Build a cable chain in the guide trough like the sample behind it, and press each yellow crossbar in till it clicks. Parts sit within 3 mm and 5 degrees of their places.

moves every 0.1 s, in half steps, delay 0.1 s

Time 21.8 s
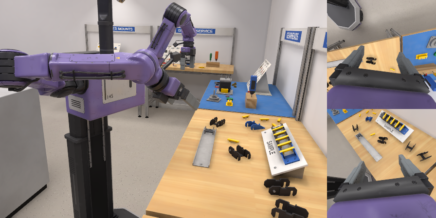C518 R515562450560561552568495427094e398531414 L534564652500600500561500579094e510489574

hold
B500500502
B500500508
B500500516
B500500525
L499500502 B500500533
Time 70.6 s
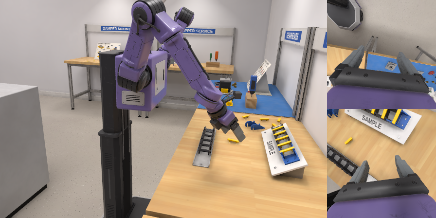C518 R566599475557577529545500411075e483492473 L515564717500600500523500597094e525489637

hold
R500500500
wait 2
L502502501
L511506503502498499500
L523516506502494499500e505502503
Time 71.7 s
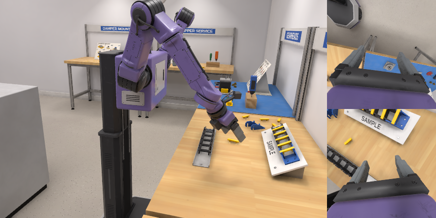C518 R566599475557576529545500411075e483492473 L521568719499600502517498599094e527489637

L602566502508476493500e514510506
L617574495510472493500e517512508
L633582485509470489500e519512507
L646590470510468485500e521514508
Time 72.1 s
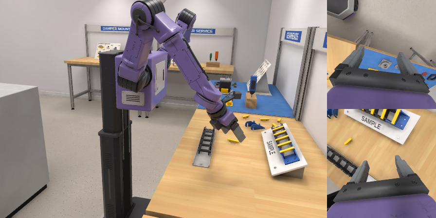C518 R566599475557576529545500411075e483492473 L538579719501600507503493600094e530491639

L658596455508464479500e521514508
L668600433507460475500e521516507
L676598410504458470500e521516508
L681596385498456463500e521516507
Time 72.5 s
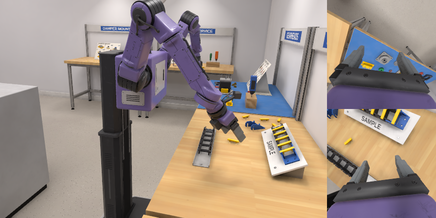C518 R566599475557576529545500411075e483492473 L560593714508599513485489598094e533494640

L682588360492452459500e521516507
L681580333484448453500e519516509
L676564308477446450500e517516508
L666546283468444447500e517516508
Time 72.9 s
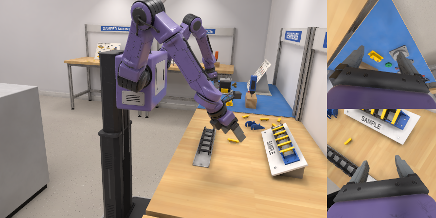C518 R566599475557577529545500411075e483492473 L593609691527595515455499589094e538497640

L653524264459442443500e515514510
L638500248448440442500e513514511
L616476240438438445500
L597454237427436448500e513516517
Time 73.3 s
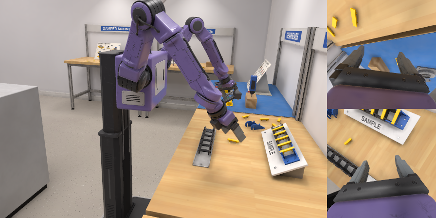C518 R566599475557577529545500411075e483492473 L618614654551586508433533567094e541500640

L575438241419436450500e518522520
L553432258413434457500e525530522
L534436280409434466500e534542524
L520446311405432475500e543556525
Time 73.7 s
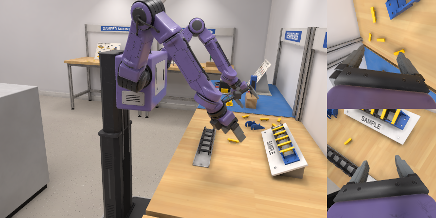C518 R566599475557576529545500411075e483492473 L631606613571570497431570518094e545504641

L510460347406428483500e550570527
L505476386408422491500e552580529
L503486422412418496500e550586527
L500496456418416503500e544588529
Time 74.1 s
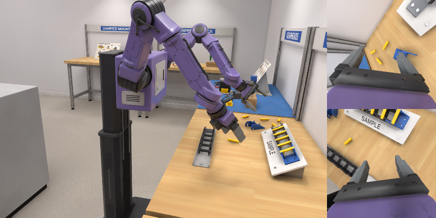C518 R566599475557576529545500411075e483492473 L633600589580560495445569454094e553516645

L499500482424416505500e536586529
L497504503429418508500e529582529
L495506518436420510500e522576527
L494508529445424510500e516570527
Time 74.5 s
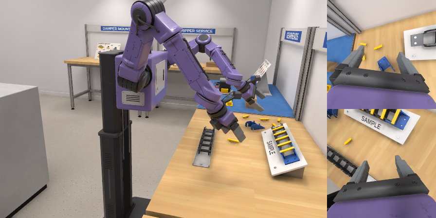C518 R566599475557576529545500411075e483492473 L633600585578563507477538410094e558529650

L493510533453430511500e510558522
L491510534459438510500e506550521
L491510534465446510500e504544520
L490510530473454508500e503536516
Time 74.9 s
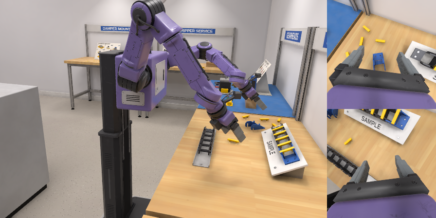C518 R566599475557576529545500411075e483492473 L632601590570569516509514401094e559536652

L491508526479464506500e501528512
L493506519487474504500e500518508
L497504511492484502500
hold
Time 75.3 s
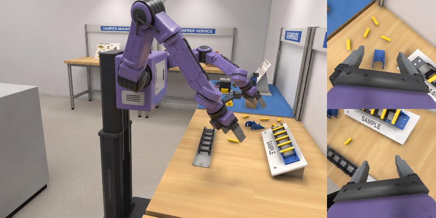C518 R566599475557576529545500411075e483492473 L631602594563575522533500405094e559542655

hold
hold
hold
L498518501500500500481
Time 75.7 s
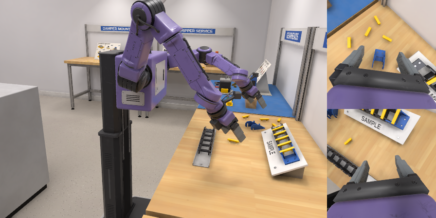C518 R566599475557576529545500411075e483492473 L631602595562575523535500406094e559542655

L500540500
L500572500
L500592500
L500594500501502502500
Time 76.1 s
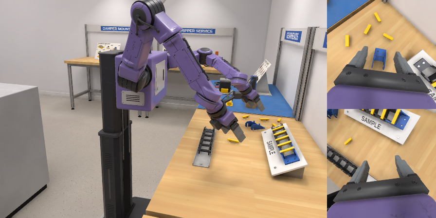C518 R566599475557576529545500411075e483492473 L631612594562575523535500406075e560546654

L498578501
L498550501
L498526501
L500512500
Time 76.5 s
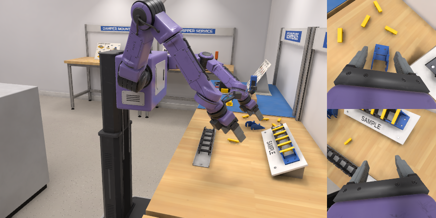C518 R566599475557576529545500411075e483492473 L630622595562575523534501406075e561550652

hold
hold
hold
hold
L501520496500502500500
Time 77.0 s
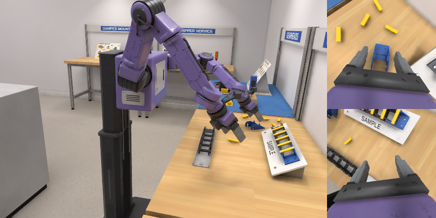C518 R566599475557576529545500411075e483492473 L631623594562575523534500406075e561551652

L502540493499504498500
L502550493
L501544498
L501528498
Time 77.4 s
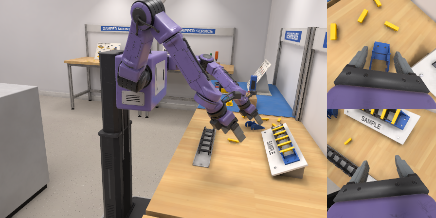C518 R566599475557576529545500411075e483492473 L631628594562575522533500405075e562554651

hold
hold
L500500500500500500460
L500500500500500500460
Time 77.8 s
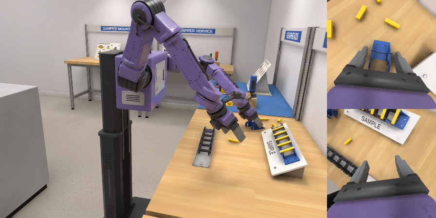C518 R566599475557576529545500411075e483492473 L631631593563575521532500405073e562555650

L500500500500500500460
L500500500500500500490
L500500500500500500490
L500500500500500500490
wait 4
L498478501
L497454497500502500500
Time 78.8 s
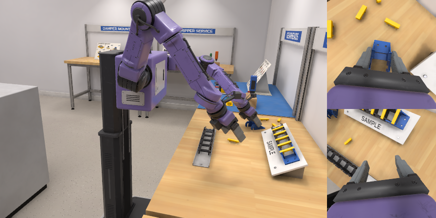C518 R566599475557576529545500411075e483492473 L631631593563575521532500405055e562555650

L485420484500510500500
L472404467500522500500
L453414447500534500500
L441438434500542500500
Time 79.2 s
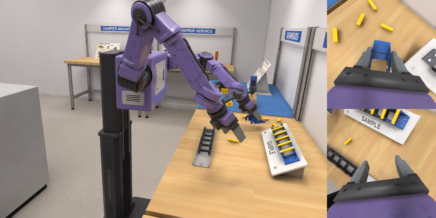C518 R566599475557576529545500411075e483492473 L627617589565575515523500403055e561548654

L435466425501546502500
L434484421500550500500
L433494419500550500500
L431498420500552500500e499508504
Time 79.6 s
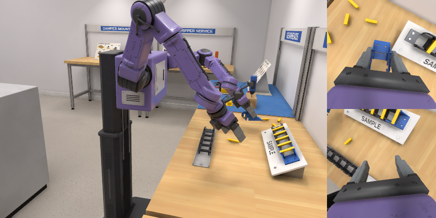C518 R566599475557576529545500411075e483492473 L617613576566575498496500400055e560546655

L429498421500550500500
L429500421500550500500
L429500421498550501500
L429500421498550501500
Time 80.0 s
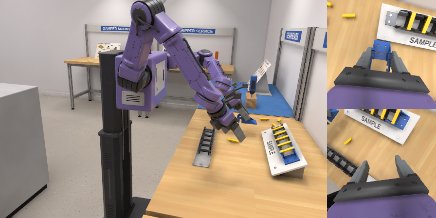C518 R566599475557576529545500411075e483492473 L606613563563575480469501405055e560547654

L427500421498552501500
L425500422500552500500
L426500424501550502500
L426500424501550502500
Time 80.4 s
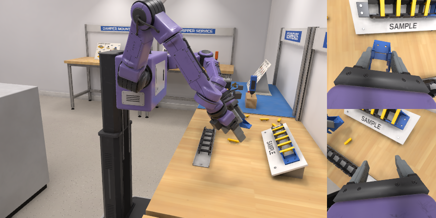C518 R566599475557576529545500411075e483492473 L594613550555575463443500418055e561547651

L426500424501550502500
L423500422500550500500
L424498424498550501500
L424498424498550501500
